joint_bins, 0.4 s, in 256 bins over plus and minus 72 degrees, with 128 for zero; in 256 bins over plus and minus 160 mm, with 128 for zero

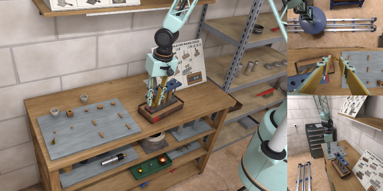R joints -38 36 126 3 17 -135, 506 383 189, 0 2 -100, 16 99 2, 35. Torso joints 235. Camera -273 1015 947, 65 -47 -59, -51 -85 11

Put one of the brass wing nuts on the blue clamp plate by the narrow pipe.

143 122 134 129 128 106 0 128
